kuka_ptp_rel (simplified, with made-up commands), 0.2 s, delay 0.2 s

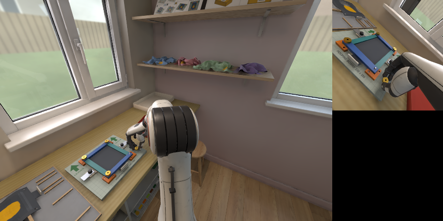R joints 33 14 107 29 59 -105, 580 -177 845, -1 1 -100, 86 50 0, 16, tips 22 48 176, 34 86 178, 8 84 176, -14 61 79, -31 59 72. Torso joints 359. Base. Camera 8 94 1452, 64 -59 -49, -68 -73 0

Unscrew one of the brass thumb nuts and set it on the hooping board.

GRIP(0.5)
SET_thumb({thumb_x -2.1, thumb_y -7.8, thumb_z 2.3})
SET_index({index_x 0.9, index_y 3.7, index_z 1.2})
SET_middle({middle_x 0.0, middle_y 1.5, middle_z 1.0})
